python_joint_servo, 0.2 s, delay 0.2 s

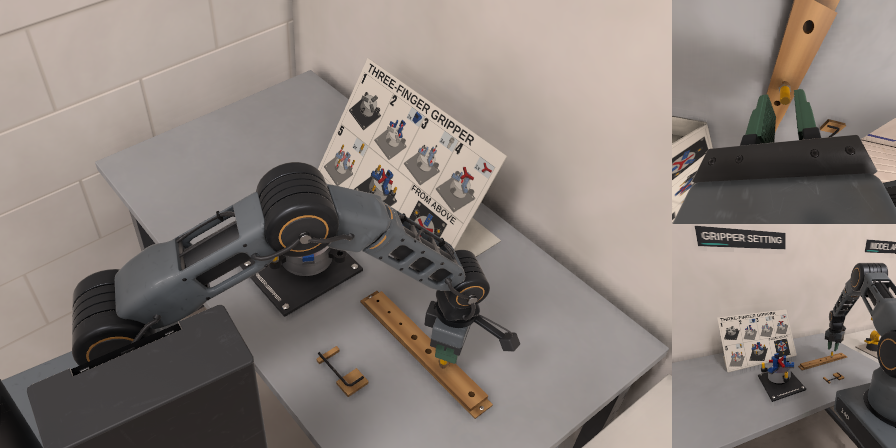R joints 106 53 83 0 44 37, -83 -510 81, 0 0 -100, -61 79 0, 26. Torso joints 564. Base. Camera -637 24 1162, 61 -34 -72, -49 -87 -1
arm.servo_j([1.846, 0.929, 1.450, 0.005, 0.767, 0.641])
arm.gripper.move(0.026)
torso.move(0.564)
base.move(0.000, 0.000, 0.000)

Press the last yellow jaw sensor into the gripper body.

arm.servo_j([1.845, 0.946, 1.450, 0.003, 0.748, 0.641])
